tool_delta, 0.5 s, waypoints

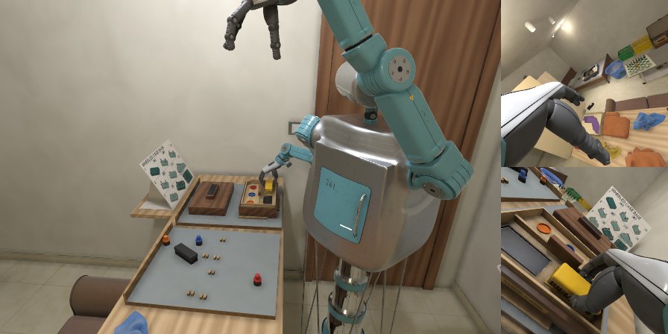R 94 746 1519, 0 100 -3, -100 0 10, 35, tips 15 21 124, 24 71 125, 6 71 125. L 7 19 664, -17 98 -10, 83 20 52, 96, tips 15 12 123, 21 -106 124, 4 -106 125. Base. Camera 847, 0 39 92, 100 1 0

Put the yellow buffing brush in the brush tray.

R500500497500500500504t500497500i500503500m500503500 L500500500 B500500500
